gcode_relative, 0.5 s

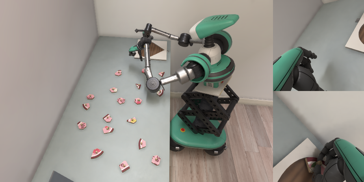R 741 -139 843, -1 -2 -100, 68 -73 1, 2, tips 17 34 107, 19 57 108, 6 45 66, -10 42 59, -21 41 53. L 582 221 933, 0 -1 -100, -100 0 0, 72, tips 15 12 123, 15 -106 124, 6 -44 74, -10 -40 66, -21 -38 60. Base. Camera -264 1344 1942, 42 -57 -70, -80 -60 0

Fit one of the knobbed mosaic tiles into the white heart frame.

T1 G91 G1 X1.0 Y-1.2 Z-9.2 A0.4 B0.3 C-0.5 S0.0
T2 G91 G1 X0.0 Y0.0 Z0.0 A0.0 B0.0 C0.0 S71.5
